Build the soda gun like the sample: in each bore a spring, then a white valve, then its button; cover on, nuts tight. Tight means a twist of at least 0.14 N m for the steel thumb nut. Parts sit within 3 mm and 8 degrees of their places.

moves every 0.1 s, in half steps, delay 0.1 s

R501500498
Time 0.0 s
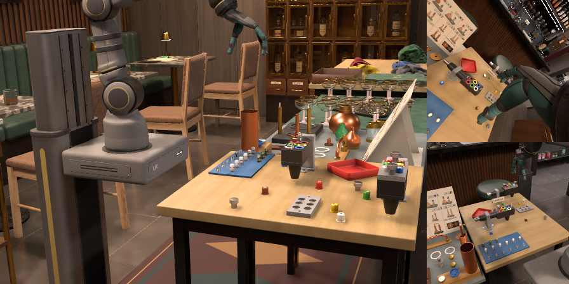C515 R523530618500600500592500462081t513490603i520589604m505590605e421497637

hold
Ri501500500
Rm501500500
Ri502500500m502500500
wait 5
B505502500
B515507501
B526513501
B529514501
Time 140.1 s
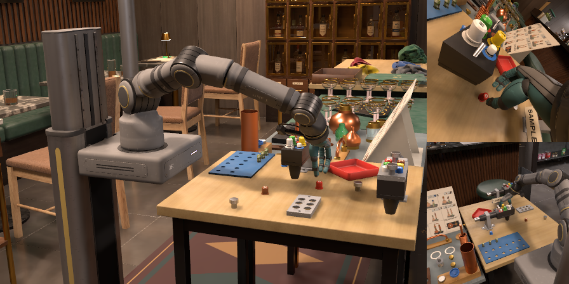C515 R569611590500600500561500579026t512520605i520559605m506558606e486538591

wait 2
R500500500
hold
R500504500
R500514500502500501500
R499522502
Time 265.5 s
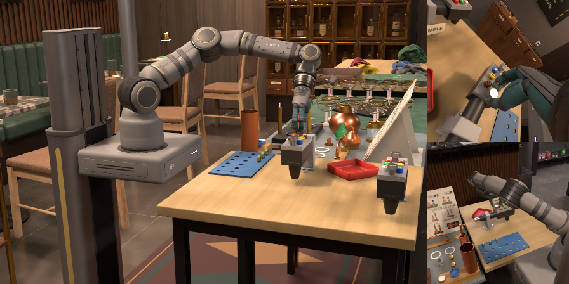C515 R561585620500600500457500410024t512521604i520558605m506558605e494528662

R499488497501390498500
R498488499500370500500
R498492499500358500500
R498496499500356500500
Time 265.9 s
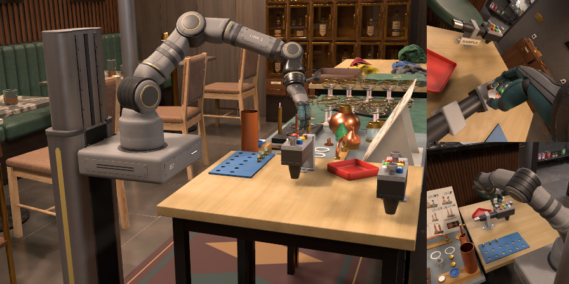C515 R561583620500600500523500403025t512520604i520558605m506558605e480513662

R498502499502354501500
R500504500503358499500
R500500500501372498500
R501496498500388496500
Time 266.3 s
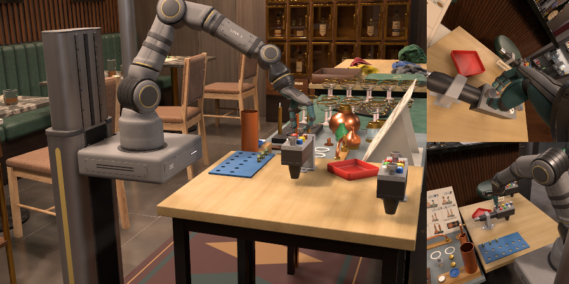C515 R561584620498600501586502449025t512520604i520558605m506558605e469502645

R500494496499400497500
R501494494501404498500
R503496495501402498500
R504496498504396498500
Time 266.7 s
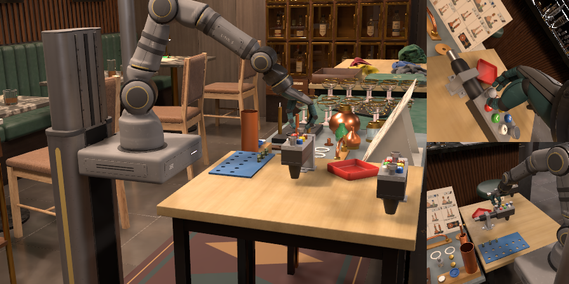C515 R560584620499600499600501504025t512520604i520558605m506558605e468500632

R505498499504382498500
R504496500505370499500
R503500499505360499500
R501502498504354500500t500502500i500498500m499497500
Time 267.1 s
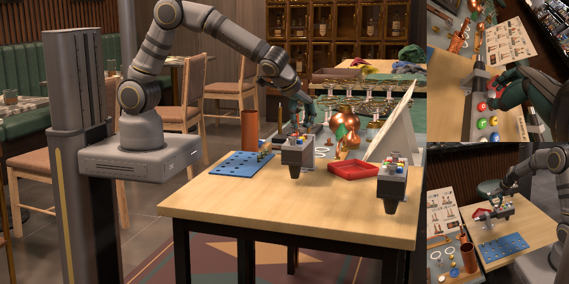C515 R561583620500600499574501567025t512520604i520558605m506558605e476506622

R500506496503354499500t500504500i500496500m499495500e595588449
R500508496503362499500
R499508497503390499500t500503500i500496500m500495500
R498506499502432501500t500503500i500496500m500495500
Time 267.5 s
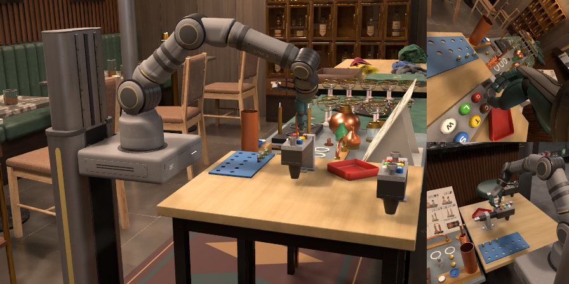C515 R561585620500600500504500600017t512524604i520554605m505553605e490520615

R498504499500498500500t500498500i499500500m501500500
R498504499499558502500t501502499i499499499m500499499
R498504499499606502500t501507498i499497499m500498498
R498500499500632500500t501511498i499496499m500496498
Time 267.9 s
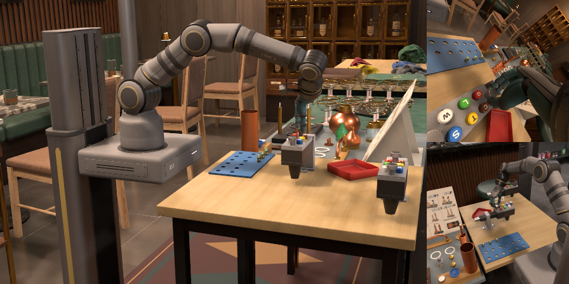C515 R562585620500600500519500598017t512524604i520554605m505552605e488517615

R498500499500642500500
R498498499500646500500t502510498i500496499m500496499
R498500499500646500500
R498500499500642500500
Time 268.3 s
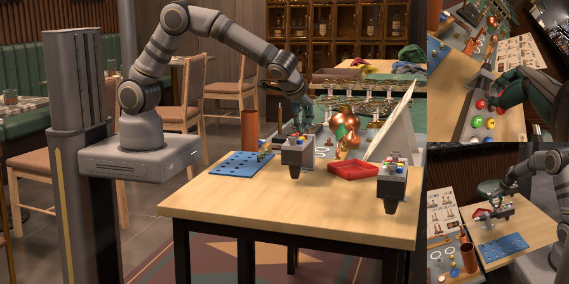C515 R561585619499600500584501555015t511525604i520553605m506552605e474504623

R496500500500628500500
R497500501500612500500
R499500502501600498500
R501502503501596498500
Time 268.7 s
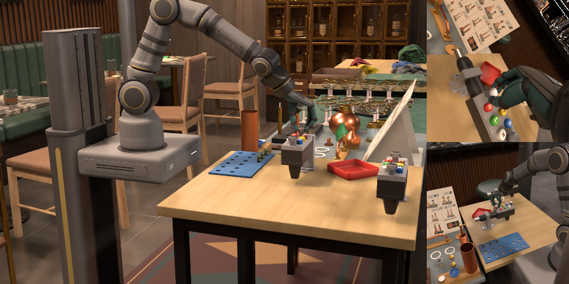C515 R561586619499600500600501490015t511526604i521554605m506552605e468500634

R502500501499596497500e512510595
R502500501498598499500t504508498
R502498501498610499500
R503498499498626499500
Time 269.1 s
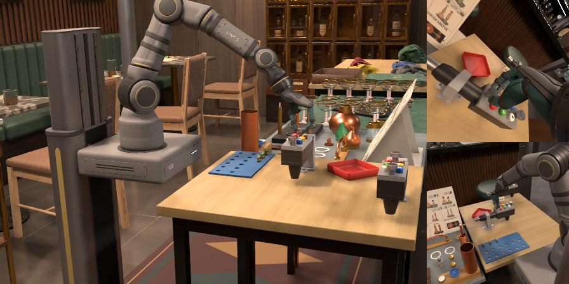C515 R561586619499600501580502440015t512525604i520554605m506552605e471503650

R503498499497640498500
R503498499497646498500
R503498499497648498500
R503498499498646499500t503508498i499497499m500497499
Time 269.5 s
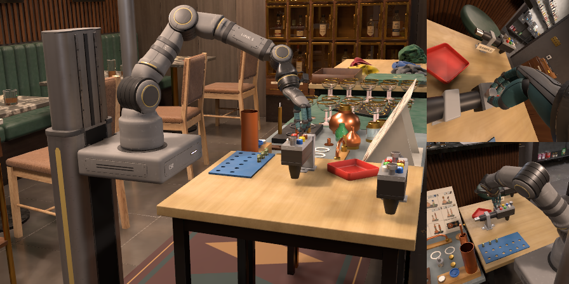C515 R561585620500600501512501401015t512524604i520553605m505551605e482516664

R503500499499622502500t501504499i500499500m500499500
R503500499499590502500t501500500i500501500m500500499
R501500498500550500500t501499500m500501500
R500500500500524500500t501498500i500502500m500501499
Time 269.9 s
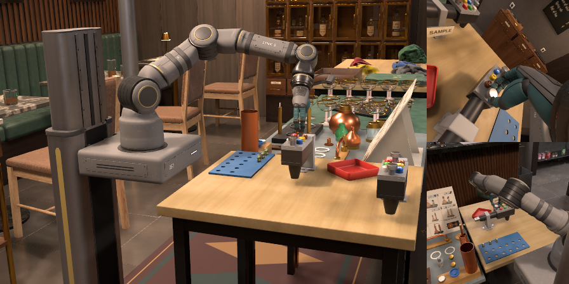C515 R561585620500600500456500410018t512523604i520554605m506553605e495528662

Rt501498500i500503500m500502500
Rt500497500i500504500m500502500
Rt500498500i500502500m500502500
Rt500499500i500501500
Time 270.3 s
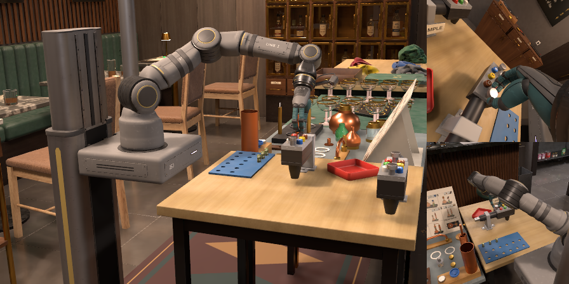C515 R561585620500600500453500412023t512521604i520557605m506556605e495529662

R499496497500488500500i500501500m500503500
R499492497501456498500e465470524
R499488497501418498500
R499488497501386498500
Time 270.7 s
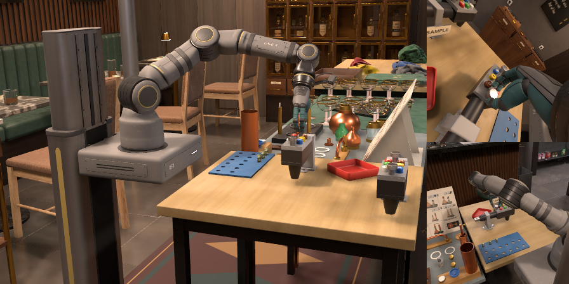C515 R561585620500600501470501404025t512520604i520558605m506558605e491525664

R498490496500366500500
R498494499500358500500
R498498499500354500500
R500502500500354500500
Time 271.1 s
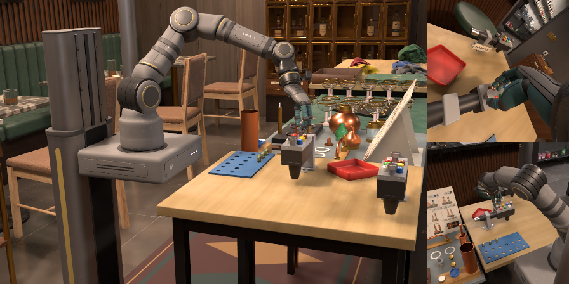C515 R561584620499600501546501411025t512520604i520558605m506558605e476509661

R498502499501360498500
R500500500501376498500
R501494498500392496500
R502494497499402497500
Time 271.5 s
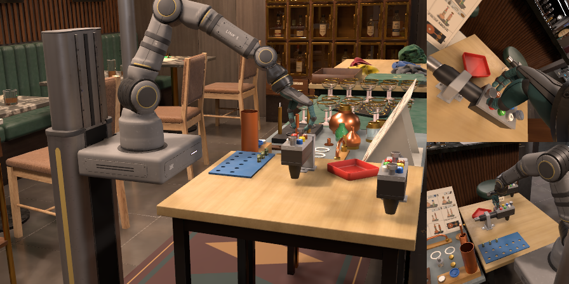C515 R561584620499600500594501466025t512520604i520558605m506558605e468501642

R503494495501404498500
R502496497503402499500
R504496498504394498500
R503498499504380498500
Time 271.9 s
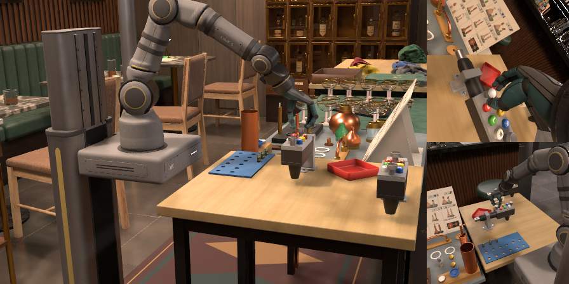C515 R561584620499600499598501521025t512520604i520558605m506558605e469501630

R504498498505366499500
R504502498505356499500
R502504497504354500500t501504500i500497500m500496500
R499506497503354499500t501505500i500496500m500495500
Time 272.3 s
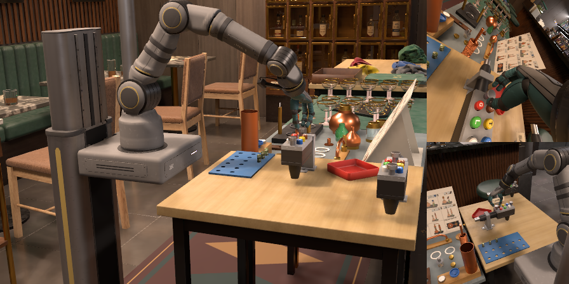C515 R561584620500600499555500584024t512521604i520558605m506558605e480509620

R499506497503366499500m500495500
R499506497502398501500t500504500i500496500m500495500
R499506497502446501500t500498500i500496500m500495500
R498506499500512500500t500499500i499500500m499500500e498492508
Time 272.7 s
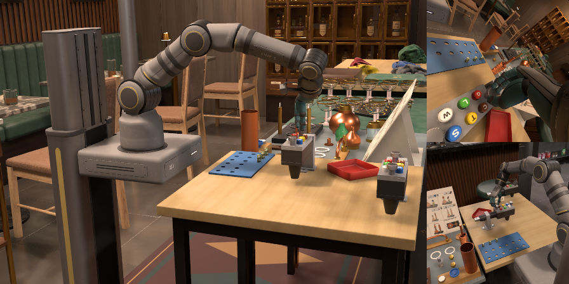C515 R561585620500600500494500600016t513524604i521553605m506552605e492523615

R498506499500568500500t500504499i499499500m500499499
R498504499500612500500t500509498i499498499m500498499
R498500499500634500500t501510497m500496498
R498500499502644501500t502511497i499496498m500495498
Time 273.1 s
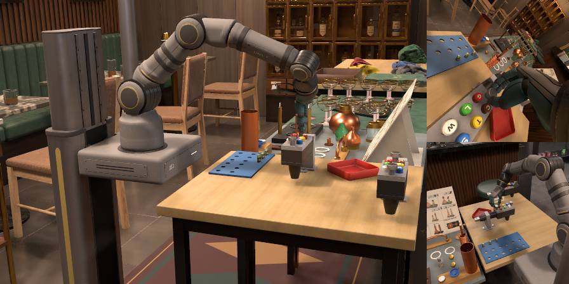C515 R561585620501600500541500591016t511524604i520553605m506552605e484512618

R498500499502646501500t503511497i499496499
R498500499502646501500
R497500501499638502500
R497500501499624502500
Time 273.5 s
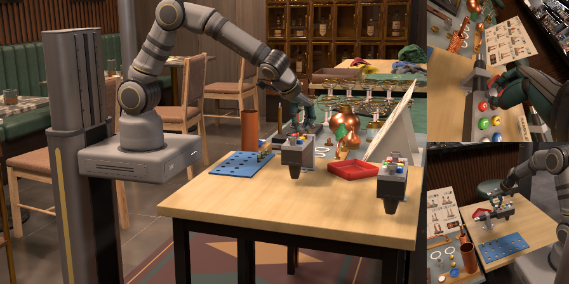C515 R561586619499600500595501533015t512525604i520554605m506552605e471502628

R499500502500608500500
R499500502501598498500
R500500500501594498500
R502500501498596499500e515514601
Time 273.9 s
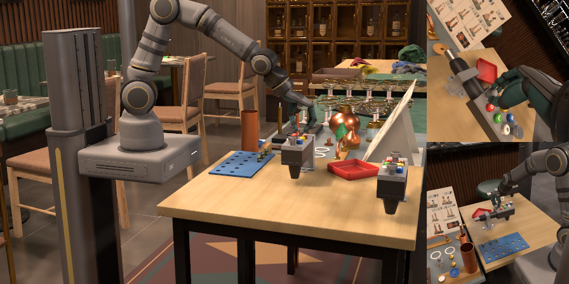C515 R561586619499600501597501474015t512526604i520554605m506553605e468501638

R502500501498600499500
R503498499497614501500
R503498499496630500500
R503496499496642500500
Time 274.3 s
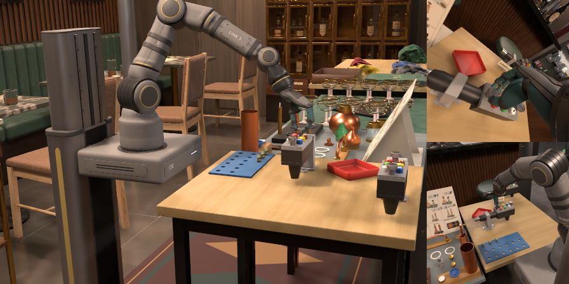C515 R561586619499600502564502423015t512525604i520554605m506552605e474506657

R503498499496646500500
R503498499498648499500
R503498499498642499500t503508498m499497499
R501500498500614500500t501503500i500499500m500499500
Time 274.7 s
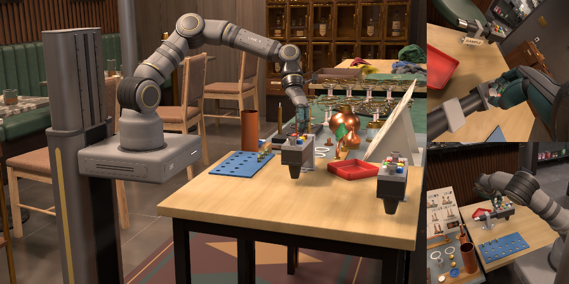C515 R561585620500600501487501401015t511525604i519553605m505552605e488522666

R501500498499580502500t501500500i500501500m500501500
R501500498500544500500t501499500i500502500
Rt501498500i500503500m500502500
Rt501498500i500503500m500502500
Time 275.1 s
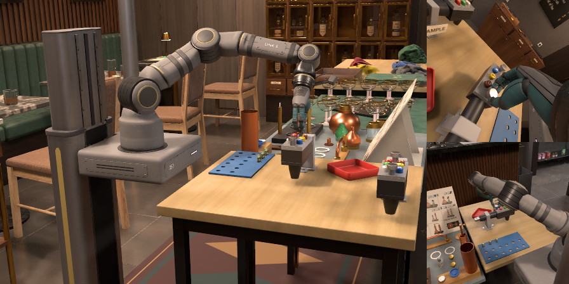C515 R561585620500600500453500412019t511523604i520555605m505554605e495530663

R498498499t501498500m500503500
hold
Ri500501500m500503500
R499496497500482500500i500501500
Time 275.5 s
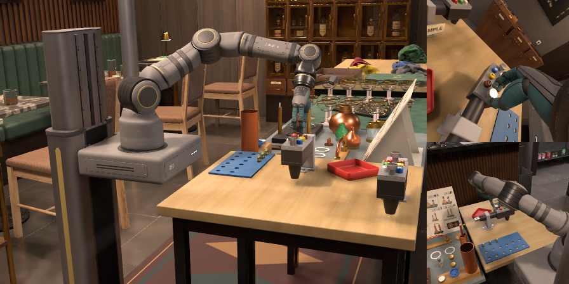C515 R561585620501600500453500412024t512521604i520557605m505557605e495530663

R499492497499450502500t500499500
R499488497500410500500e434440533
R498488499500380500500e411416525
R498490499500364500500
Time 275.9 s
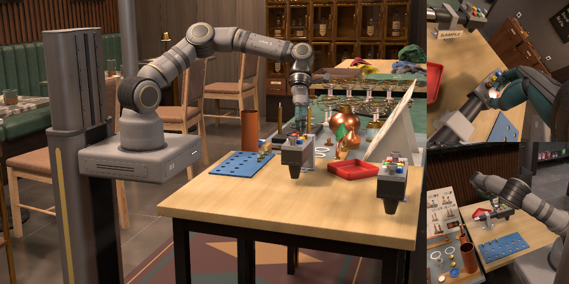C515 R561584620500600500491501400025t512520604i520558605m505558605e487522667

R498496499500358500500
R499500497500354500500
R498504499502354501500
R500502500501362498500
